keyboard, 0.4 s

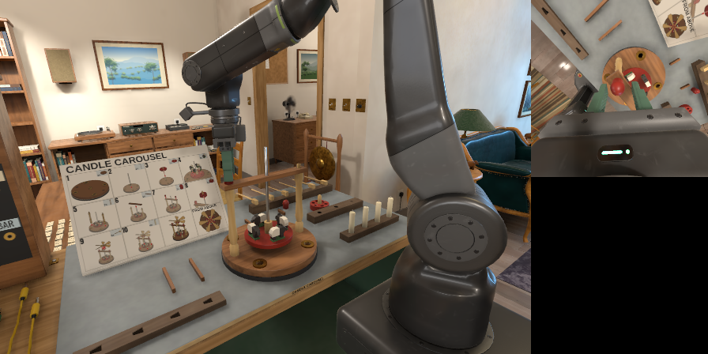R -95 195 649, 0 100 -1, -4 1 100, 42. Base. Camera 1319, -1 31 95, 100 4 0

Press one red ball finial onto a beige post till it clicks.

> r22 s1
